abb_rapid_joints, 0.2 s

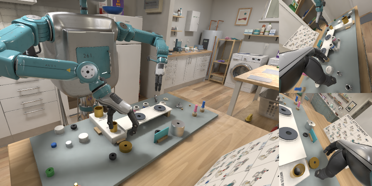R joints 76 43 -86 99 52 -51 39, 543 -149 104, 2 1 -100, 89 45 2, 66, tips 15 6 124, 24 87 125, 6 87 125. L joints 52 79 -65 127 76 -44 -4, 384 257 122, 1 -1 -100, -64 77 -2, 66, tips 15 -6 125, 24 -87 126, 6 -87 126. Torso joints 372. Base. Camera 898 -439 436, -63 67 -39, 71 70 5
T_ROB_R: MoveAbsJ [75.9,42.9,-86.3,98.8,51.8,-51.0,39.0], vmax, fine, tool0;
T_ROB_R: g_MoveTo 66.2;
T_ROB_R: Set_thumb [15.1,6.1,124.4];
T_ROB_R: Set_index [23.6,87.2,125.3];
T_ROB_R: Set_middle [6.4,87.4,125.3];
T_ROB_L: MoveAbsJ [52.2,78.8,-64.6,126.5,76.5,-43.6,-4.4], vmax, fine, tool0;
T_ROB_L: g_MoveTo 65.6;
T_ROB_L: Set_thumb [15.4,-6.5,124.5];
T_ROB_L: Set_index [23.6,-86.8,125.8];
T_ROB_L: Set_middle [6.5,-87.3,125.6];
Set_torso [372.4];
Set_base [0.0,0.0,0.0];

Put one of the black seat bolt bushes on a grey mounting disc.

T_ROB_R: MoveAbsJ [74.6,46.0,-86.8,92.6,58.7,-43.9,27.1], vmax, fine, tool0;
T_ROB_R: g_MoveTo 66.3;
T_ROB_R: Set_thumb [15.2,5.9,124.4];
T_ROB_R: Set_index [23.6,87.4,125.3];
T_ROB_R: Set_middle [6.4,87.6,125.3];
T_ROB_L: MoveAbsJ [52.2,78.8,-64.6,126.5,76.5,-43.7,-4.4], vmax, fine, tool0;
T_ROB_L: g_MoveTo 65.8;
T_ROB_L: Set_thumb [15.5,-6.2,124.5];
T_ROB_L: Set_index [23.6,-87.1,125.8];
T_ROB_L: Set_middle [6.4,-87.9,125.6];
Set_base [0.0,0.1,0.0];
